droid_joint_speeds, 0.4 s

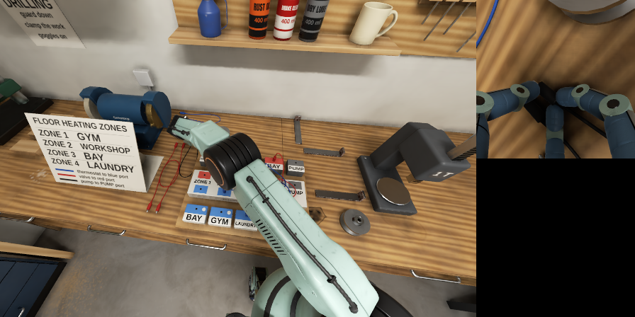R joints -46 68 48 -38 42 -115, 598 499 13, 53 3 -85, -85 -6 -53, 15, tips 0 -27 147, 10 3 144, -8 4 142. Torso joints 313. Base. Camera 40 219 675, 57 7 -82, 13 -99 0

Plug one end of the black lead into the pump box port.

[0.00, -0.01, 0.01, 0.00, 0.00, 0.00, 1.00, 0.000, 0.000, 0.000, 0.000, 0.000, 0.000, -0.002, -0.001, 0.002, 0.000, 0.000, 0.000, 0.000]
